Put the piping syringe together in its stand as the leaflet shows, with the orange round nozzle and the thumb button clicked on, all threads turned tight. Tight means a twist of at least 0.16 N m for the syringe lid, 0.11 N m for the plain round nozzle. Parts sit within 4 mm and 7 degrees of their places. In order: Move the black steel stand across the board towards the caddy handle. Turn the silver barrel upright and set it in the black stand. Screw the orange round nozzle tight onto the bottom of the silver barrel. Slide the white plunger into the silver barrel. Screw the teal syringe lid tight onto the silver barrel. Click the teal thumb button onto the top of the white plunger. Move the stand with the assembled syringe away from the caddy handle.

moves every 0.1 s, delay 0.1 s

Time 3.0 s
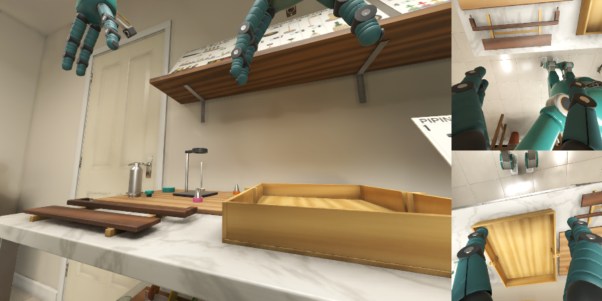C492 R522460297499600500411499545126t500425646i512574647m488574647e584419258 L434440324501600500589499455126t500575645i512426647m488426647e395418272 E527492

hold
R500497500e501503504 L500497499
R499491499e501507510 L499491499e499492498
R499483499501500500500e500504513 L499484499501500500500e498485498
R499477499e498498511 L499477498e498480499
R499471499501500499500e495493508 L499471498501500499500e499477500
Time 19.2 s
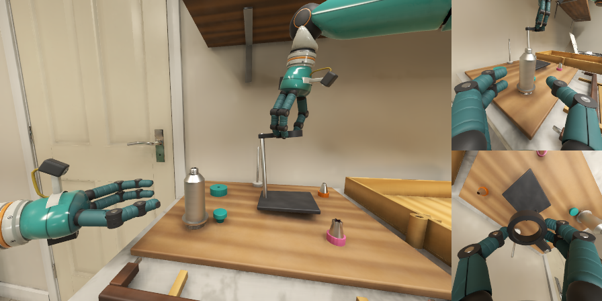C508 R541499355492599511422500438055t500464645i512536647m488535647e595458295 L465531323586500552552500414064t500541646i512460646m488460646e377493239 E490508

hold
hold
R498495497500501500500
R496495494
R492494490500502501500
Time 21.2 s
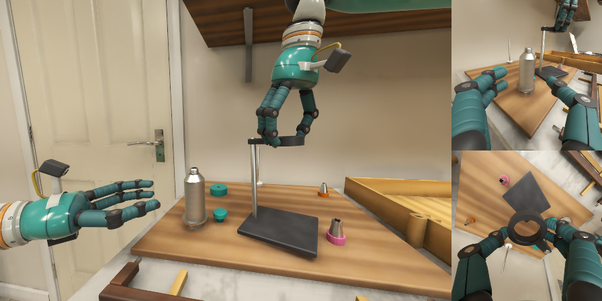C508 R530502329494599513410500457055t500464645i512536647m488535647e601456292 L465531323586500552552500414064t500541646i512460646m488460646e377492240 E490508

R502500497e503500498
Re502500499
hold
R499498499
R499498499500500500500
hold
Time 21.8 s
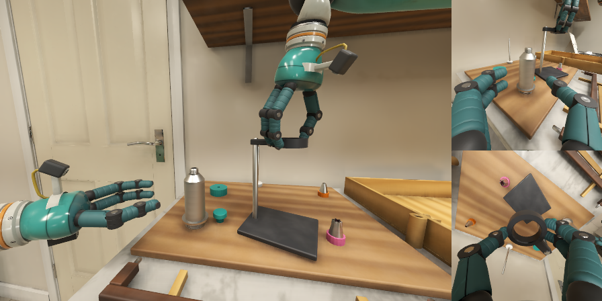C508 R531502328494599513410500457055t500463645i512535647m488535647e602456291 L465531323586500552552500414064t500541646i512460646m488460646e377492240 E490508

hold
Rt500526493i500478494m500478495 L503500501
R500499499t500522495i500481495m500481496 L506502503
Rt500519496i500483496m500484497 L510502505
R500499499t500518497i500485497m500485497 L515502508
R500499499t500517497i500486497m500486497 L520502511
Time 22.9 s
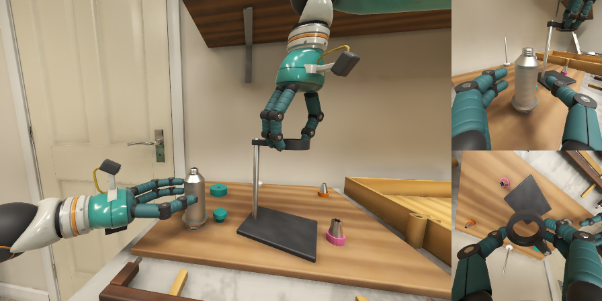C508 R532503328493599513410500457056t500461645i512535646m488534646e603457291 L480533332586500552552500414061t500540646i512462646m488462646e386499250 E490508

Rt500498500i500502500m500502500 L508500505t500496500
Rt500497500i500504500m500504500 L504499503t500499500i500501500m500501500
Rt500497500i500504500m500504500
Rt500495500i500507500m500508500
Rt500497500 L500499500
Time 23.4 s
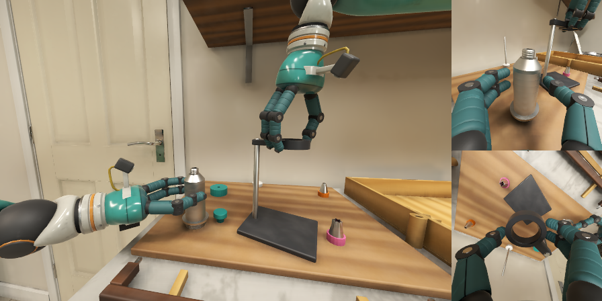C508 R532504328494599513410500457064t500457646i512539647m488538646e603457291 L484533334586500552552500414054t500536646i512465647m488465647e388500252 E490508

Lt500496500i500504500m500504500
Lt500495500i500505500m500505500
Lt500495500i500505500m500505500
L500500500t500495500i500505500m500505500
Lt500495500i500505500m500505500
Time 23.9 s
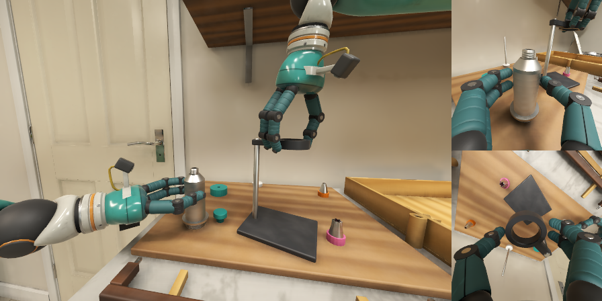C508 R532504328494599513410500457072t500455646i512544647m488544646e603457291 L484533334586500552552500414045t500531646i512469647m488469647e388500252 E490508

Lt500494500i500505500m500505500
Lt500498500i500501500m500501500
Lt500493498i500504499m500505499
Lt500489496i500508498m500508498
Lt500487496i500510498m500510498
Lt500487496i500511497m500511497
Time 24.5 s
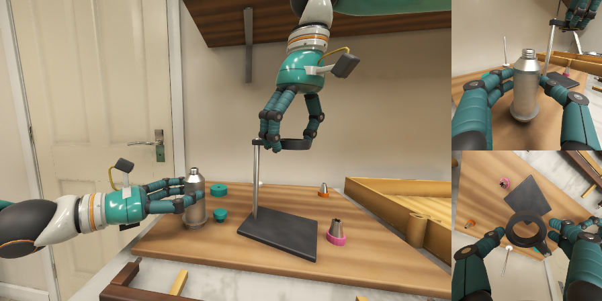C508 R532504328494599513410500457072t500455646i512544646m488544646e603457291 L484533334586500552552500414039t500528645i512472647m488472647e388500252 E490508

hold
hold
Li500510498
hold
R500500501
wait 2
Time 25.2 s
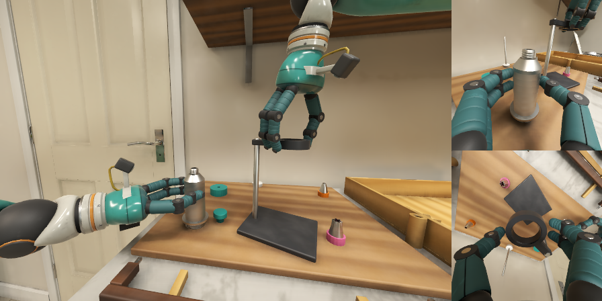C508 R532504328494599513410500457072t500455646i512544646m488544646e603457291 L484533334586500552552500414038t500528645i512472646m488472646e388500252 E490508

hold
R500496500 L500497500
R500493500 L500494500
R498488499 L499489499498501498500
R496485499500501499500t500504500i500496500m500496500 L499488498493501496500
R486482497499500499500t500505500i500495500m500495500 L498488495484501491500
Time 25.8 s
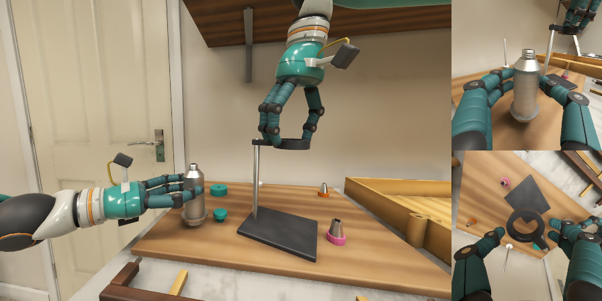C508 R531500328494599513410500457072t500455646i512544647m488544646e603456291 L483530334586500551551497414038t500528645i512472647m488472646e388499252 E490508

R475481494497500499500t500505500i500495500m500495500 L496490493475501485500
R462479490496500498500t500505500i500495500m500495500e463485513 L496492490466501480500
R453478488495500497500t500505500i500495500m500495500 L498493488459502476500
R449478487495500497500i500497500m500497500 L502494486456502474500
R450479488495500498500i500498500m500498500 L505494487454502474500
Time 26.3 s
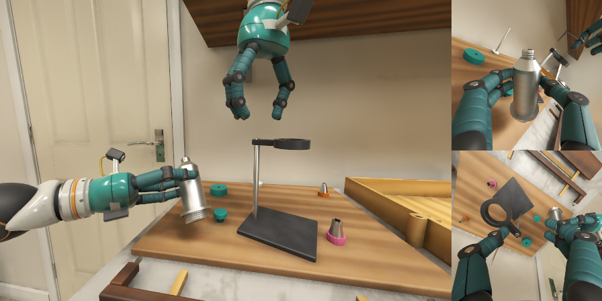C508 R513489323498600506410500457057t500463646i512537647m488536646e587450297 L482525328587500549537434435038t500528645i512472647m488472646e385490252 E490508

R460483490496499498500t500504500i500497500m500497500e457485502 L509494489454502474500
R471488492t500501500i500499500m500499500e470481497 L512493490454502474500
R484493495499500500500e484486496 L514493490453502475500
R493497498t500499500 L514493491453502475500
R499498500500500500500t500499500 L513491493454502476500
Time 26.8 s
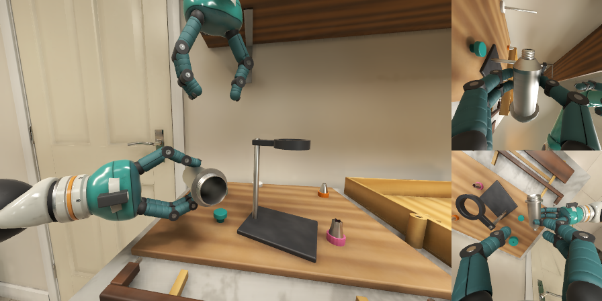C508 R497482318500600500410500457053t500465646i512535647m488535646e566442298 L488522323588500547493401513038t500527645i512472647m488472646e386483255 E490508

L513492493453503476500
L511490494453502476500
R500500500 L511489494453502476500
L509489494457502478500e504487506
L508489495462502481500e503488505
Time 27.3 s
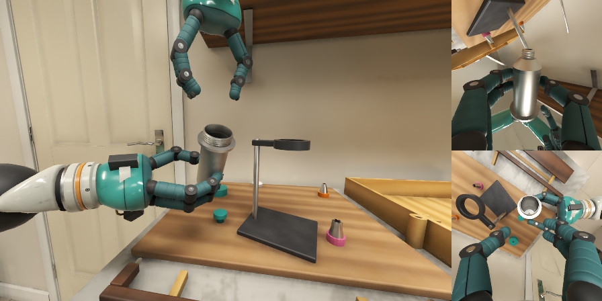C508 R496482318501600500410501456053t500464646i512535647m488535646e566442298 L494517319590500545460458581038t500527645i512472647m488472646e388477258 E490508

L505492497471501486500e502492502
L503494498482501491500e501494500
L501497499491500496500e501497500
hold
hold
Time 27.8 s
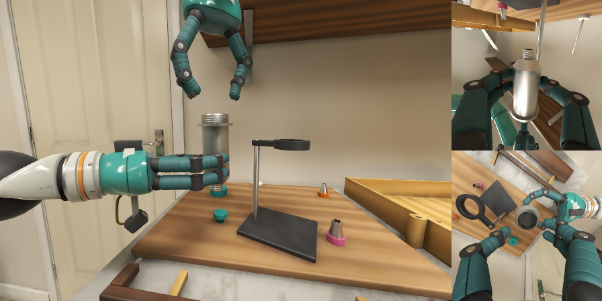C508 R496482318501600500410501456053t500464646i512535647m488535646e566442298 L496514318590500544456500590038t500528645i512472647m488472646e389473259 E490508

hold
hold
R500503499
R500507499
R500512499
R501516499t500501500
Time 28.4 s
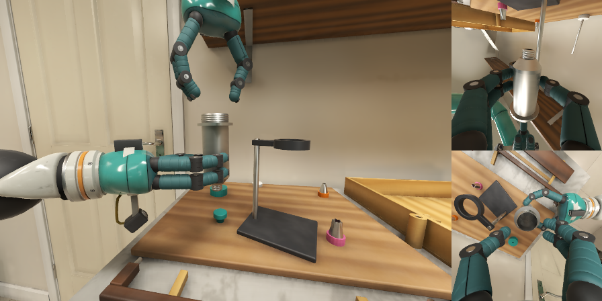C508 R496483318500600500410501456053t500464646i512535647m488535646e566442298 L496513318590500544456500590038t500528645i512472647m488472646e389473259 E490508

R501517499500500499500t500504500i500497500m500497500
R500514499t500502500i500498500m500498500
R499510499t500505499i500495500m500496500
R500506500t500499500i500499500m500499500
Rt500499500
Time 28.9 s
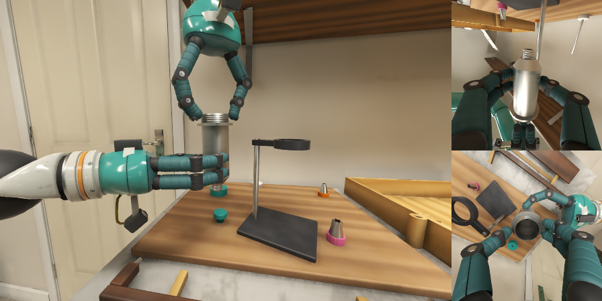C508 R497491318501600500410501456048t500467645i512533647m488533647e567446299 L496513318590500544456500590038t500528645i512472647m488472646e389473259 E490508

hold
Rt500504500i500496500m500496500
Rt500505500i500495500m500495500
Rt500505500i500495500m500495500
R500500500t500505500i500495500m500495500
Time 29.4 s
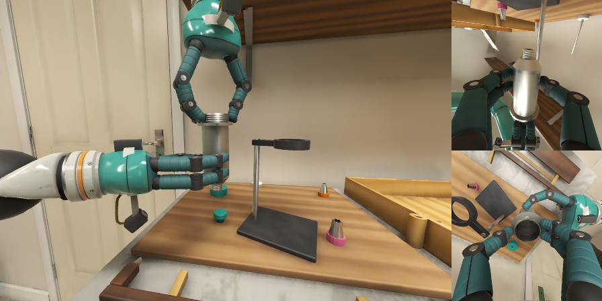C508 R497491318501600500410501456041t500470645i512529647m488529647e567446299 L496513318590500544456500590038t500528645i512472647m488472646e389473259 E490508

Rt500502500i500498500m500498500
Rt500508498i500494499m500495499
Rt500513496i500491497m500491497 L500499500500500499500
Rt500514496i500489497m500489497
Rt500514496i500488497m500488497
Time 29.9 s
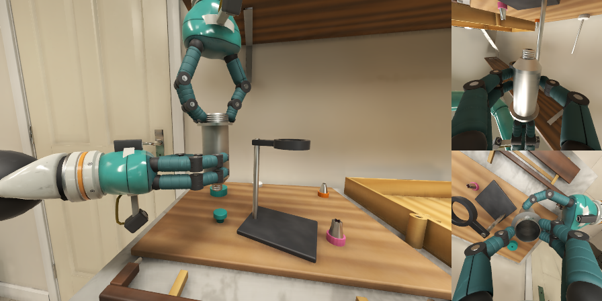C508 R497491318501600500410501456036t500473645i512526646m488527646e567446299 L496513318590500544456500590038t500528645i512472647m488472646e389473259 E490508

hold
Rt500514496
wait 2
L500500500t500494499i500505499m500505499
Lt500500501i500501500m500501500
Lt500501500i500498500m500499500
Lt500502499i500497500m500497500
Lt500503499i500496500m500496500
Lt500507500i500494500m500493500
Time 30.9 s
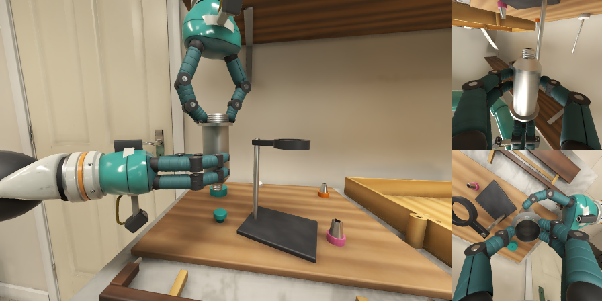C508 R497491318501600500410501456036t500473645i512526646m488526646e567447299 L496513318590500544456500590043t500530645i512470647m488470647e389474259 E490508

Lt500506500m500495500
Lm500497500
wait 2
L499500499
L497500498
R500499500 L492500496
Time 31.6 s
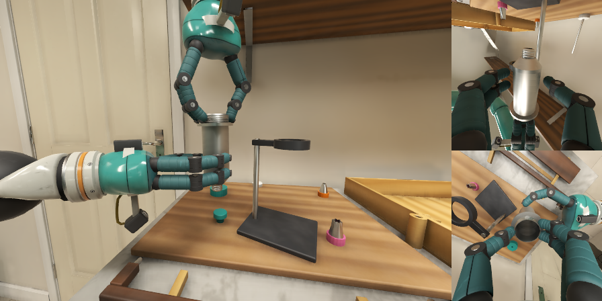C508 R497492318501600500410501456036t500473645i512526646m488526646e567447299 L496513317590500544456500590055t500537645i512465647m488465647e389473259 E490508

R501498501 L488500493
R506492503 L491498490498499500500t500503500i500497500m500497500
R513484506 L498495488497497499500
R520475510 L511492487495494497500t500502500
R526467512e516482491 L524491485493492495500e505508506
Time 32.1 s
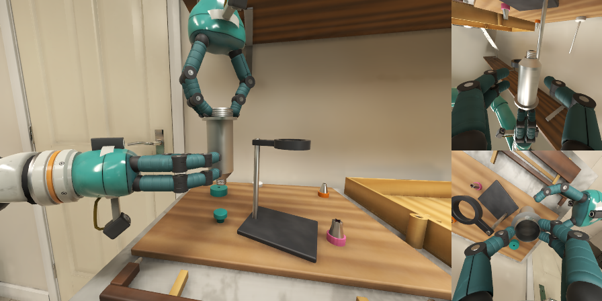C508 R499488319501600500410501456036t500473645i512526646m488526646e569445299 L492512313589500546454502589058t500538645i512463647m488463647e385472254 E490508

R530461513e516473487 L530491485492492495500
R535458513e519470483 L528493488492492496500
R539462511500500501500e522475483 L523495491494494497500
R541472509e527481482 L513498495497496498500
R540484507e526488485 L505499499
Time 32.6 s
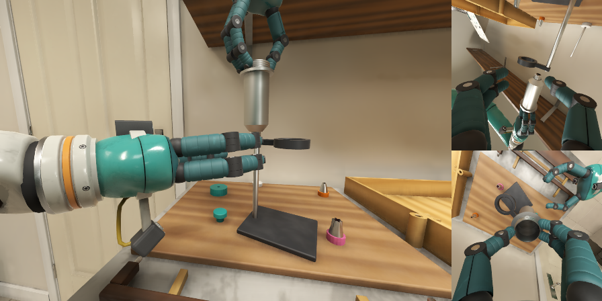C508 R516468326500600501410500456036t500473645i512526646m488526646e579433292 L506508307582500558443517581060t500539645i512462647m488462647e392473262 E490508

R533496504e523497490 L501501500499500500500
R523501502
R513503501
R505503501
R501500500
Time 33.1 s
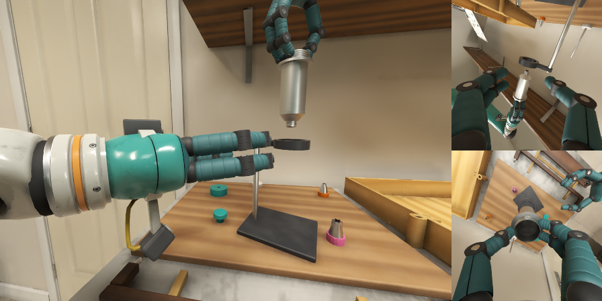C508 R532465328500600501410500456036t500473645i512526646m488526646e590431287 L507508307581500559442519580060t500539645i512462647m488462647e393474263 E490508

hold
hold
hold
hold
R499502500
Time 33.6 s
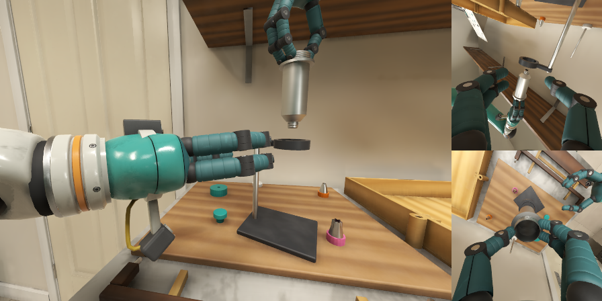C508 R532465328500600501410500456036t500473645i512526646m488526646e590431287 L507508307581500559442519580060t500539645i512462647m488462647e393473263 E490508

R499505500499500500500
R499509500
R499512499499500501500
R500515499
R500516500
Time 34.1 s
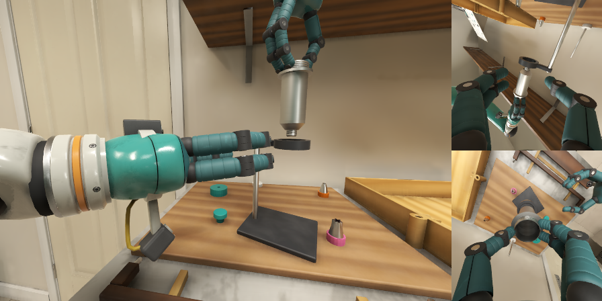C508 R532470328500600499410499456036t500473645i512526646m488526646e591432288 L507508307581500559442519580060t500539645i512462647m488462647e393473263 E490508

R500518500
R499519500
R500522500
R500526500
R500529499e505508502
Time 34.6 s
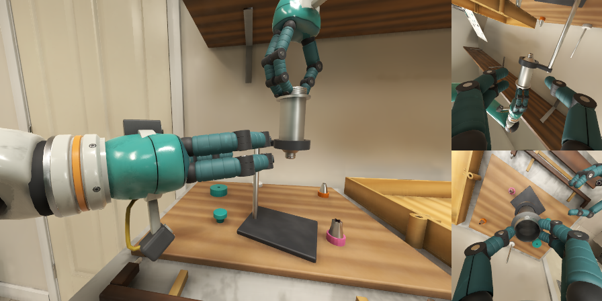C508 R532481328500600499410499456036t500473645i512526646m488526646e593437289 L507508307581500559442519580060t500539645i512462647m488462647e393473263 E490508

R500530499e505507501
R500527499
R500522500 L500499500
R500517500
R500511500
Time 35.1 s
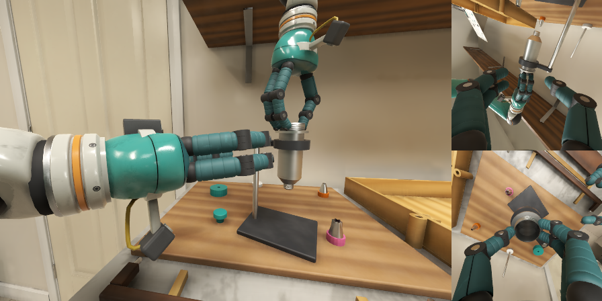C508 R532496328500600499410499456036t500473645i512526646m488526646e596442290 L507508307581500559442519580060t500539645i512462647m488462647e393473263 E490508

R500505500
R500502500
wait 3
R500501500t500507498i500495499m500495499
Rt500499500i500499500m500499500
Rt500498500i500502500m500502500
Rt500498500i500503500m500503500
R500501500t500497500i500504500m500504500
Rt500495500i500506500m500506500
